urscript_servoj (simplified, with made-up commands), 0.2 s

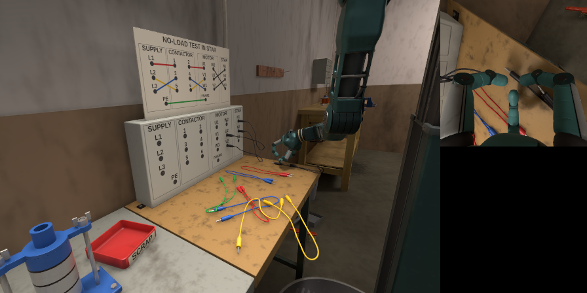R joints 70 3 75 75 -65 85, 364 -293 31, 52 -3 -85, -85 4 -52, 24, tips 0 -20 136, 18 10 137, -18 11 136. Torso joints 743. Base. Camera 45 667 381, 55 -79 -27, -82 -57 -4
servoj([1.2245, 0.0534, 1.3104, 1.3105, -1.1348, 1.4845])
rq_move(213)
set_thumb([0.000, -0.020, 0.136])
set_index([0.018, 0.010, 0.137])
set_middle([-0.018, 0.011, 0.136])
set_torso([0.743])
set_base([0.000, 0.000, 0.0000])

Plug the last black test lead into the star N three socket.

servoj([1.1996, 0.0805, 1.2187, 1.3462, -1.0947, 1.4184])
set_middle([-0.018, 0.010, 0.136])
set_base([0.000, 0.000, -0.0003])
